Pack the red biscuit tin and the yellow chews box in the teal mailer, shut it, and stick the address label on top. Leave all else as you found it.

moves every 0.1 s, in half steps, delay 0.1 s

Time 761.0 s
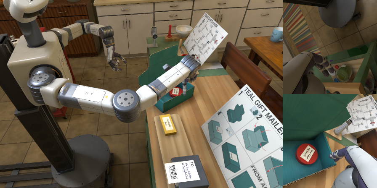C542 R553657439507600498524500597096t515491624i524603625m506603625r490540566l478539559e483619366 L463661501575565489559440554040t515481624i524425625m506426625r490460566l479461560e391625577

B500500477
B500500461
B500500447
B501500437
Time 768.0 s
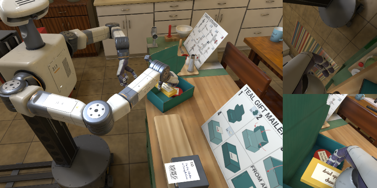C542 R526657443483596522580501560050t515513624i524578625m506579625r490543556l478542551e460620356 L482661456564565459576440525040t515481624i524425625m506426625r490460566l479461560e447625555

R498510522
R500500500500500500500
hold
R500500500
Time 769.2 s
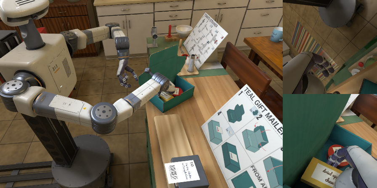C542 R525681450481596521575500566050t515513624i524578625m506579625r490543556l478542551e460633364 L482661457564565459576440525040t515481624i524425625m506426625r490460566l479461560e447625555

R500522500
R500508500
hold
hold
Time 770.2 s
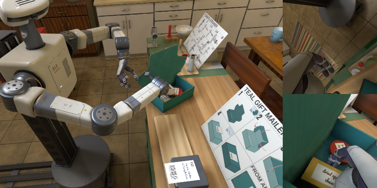C542 R525685450481596521575500566056t515510624i524581625m507581625r490543556l478542551e460635364 L482661456564565459576440525040t515481624i524425625m506426625r490460566l479461560e447625555

R500476500t500498500r500499504l500499503
Rr500497504l501499505
Rr500497504l500500503
Rr500499505l500500503
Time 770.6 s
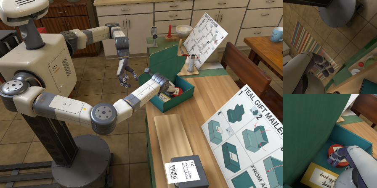C542 R525680450481596521575500566066t515506624i524587625m507587625r490541561l478540555e460633363 L482661456564565459576440525040t515481624i524425625m506426625r490460566l479461560e447625555

hold
R501500498502494494500t500512500i500488500m500488500l501499502 L507500495500502500500
R504500498506484487500r500500501 L519498487500504500500
R505500497510476482500t500511500i500488500m500488500 L523498485501504498500
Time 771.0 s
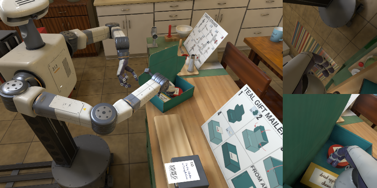C542 R525680450482596522574499567060t515509625i524584625m507584625r490540565l478540558e460633363 L482661456564565459576440525040t515481624i524425625m506426625r490460566l479461560e447625555

R507500495509472479500t500510500i500488500m500488500 L513498490
R507498495510472478500t500509500i500488500m500488500
R505498497510472478500t500510500i500494500m500495500
R504500495510474478500t500504500i500495500m500495500
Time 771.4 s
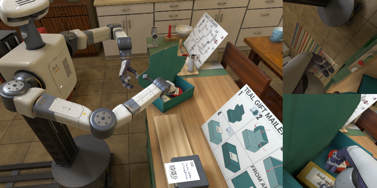C542 R527680450492596525560484579029t515523625i524567626m507567626r490540566l479539559e458638361 L485661454564565458576440523040t515481624i524425625m506426625r490460566l479461560e450626553

R505500494510474478500t500505500
R505500494512474479500t500503499i499497499m500497499e494520501
R505498494512472479500t501512497i499494498m499494498r500500498l500500498
R505498494509472479500t500501500i500501500m499500500r500501500l500500501
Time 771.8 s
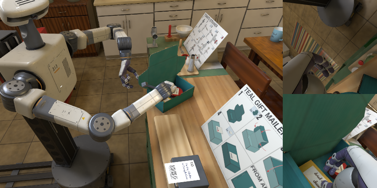C542 R528679449501595532541470586017t515530624i524562625m507562625r490540566l479539559e456642361 L485661454564565458576440523040t515481624i524425625m506426625r490460566l479461560e450626553

R504498495509472479500m500502501r500500501l500500501
R502496494510472478500t499496501r500500501
R502496494510472478500i500501500
R502502494508478481500
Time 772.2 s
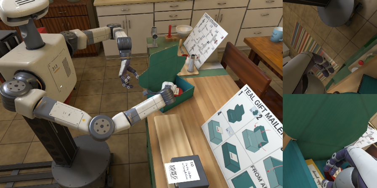C542 R529679448509591539518460590016t515532624i524562625m506562625r490540566l478539560e455646363 L485661454564565458576440523040t515481624i524425625m506426625r490460566l479461560e450626553

R500516497
R500528500
R500530500
R500524500
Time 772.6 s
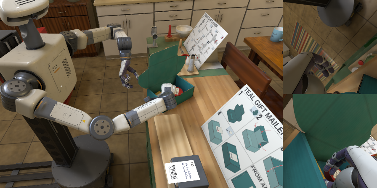C542 R529681447512589544505456589016t515531624i524563625m506563625r490540566l478539560e455649365 L485661454564565458576440523040t515481624i524425625m506426625r490460566l479461560e450626553

Rt500497501
R500518503
Rt501493503
Rt501492503
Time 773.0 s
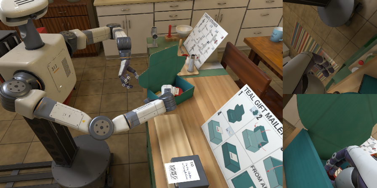C542 R529682447513589544505455589011t514537623i524563625m506563625r490540566l478539560e455649365 L485661454564564458576439523040t515481624i524425625m506426625r490460566l479461560e450626553

Rt501490503
Rt501488503
Rt501487503 L506502502
Rt501486503
Rt501485503
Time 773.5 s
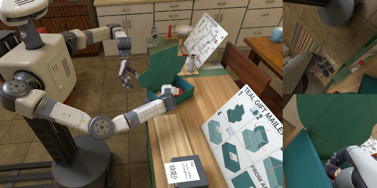C542 R529682447513589544505455589010t515537623i524563625m506563625r490540566l478539560e455649366 L485661454564564458576439523040t515481624i524425625m506426625r490460566l479461560e450626553

Rt502484503
Rt502483503
Rt502483503
Rt502482503 L505502497
Rt502482503 L511502473
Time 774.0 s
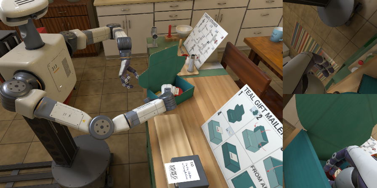C542 R529682447513589544505455589013t515535623i524563625m506563625r490540566l478539560e455649366 L485661454564564458576440523040t515481624i524425625m506426625r490460566l479461560e450626553

Rt502481503 L520502447501498498500
Rt503481503 L531508437506496492500
L540512442510492488500
Rt503480503 L545514454513490484500t499499500
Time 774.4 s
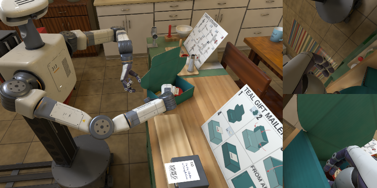C542 R529682448513589544505455589014t515534624i524563625m506563625r490540566l478539560e455649366 L489662445567563461574436523041t516481625i524425625m506426625r490460566l479461560e457627545

L547514464513488484500
Rt503480503 L552508478517488483500
Rt503480503 L556500491518486481500t498501500
Rt503479503 L554492510518486478500t497502500
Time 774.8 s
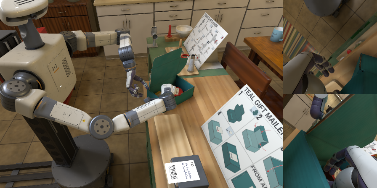C542 R529681448513589544505455589014t515533624i524563625m506563625r490540566l478539560e455649366 L499663439577558474563426522037t516478624i524425625m506426625r490460566l479461560e465627533

L549488522518486478500t498504500
L543488533516486480500
Rt504479502 L539490534515486481500t500505500
Rt504478502 L527496524510492488500t501505501
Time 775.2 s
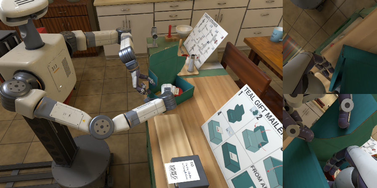C542 R529681448513589544505455589015t515533624i524563625m506563625r490540566l478539560e455649366 L508660444587548488549415518038t513479624i524425625m506426625r490460566l479461560e468624529

L506500508504498495500
L473502486494506508500
L443506472486510517500t502502500
Rt503478502 L429504473484510520500t503501500e494504511
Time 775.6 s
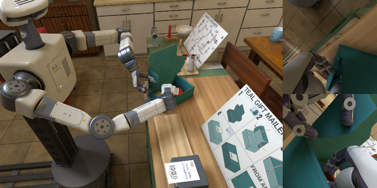C542 R530681448513589544505455589015t515532624i524563625m506563625r490540566l478539560e455649366 L506660444587547488549415518042t513483625i524425625m506426625r490460566l479461560e468624530

L428496480482506519500
L450466472480494509500t501499500
Rt504478503 L473438460479480501500t500498500
L491420457478472495500
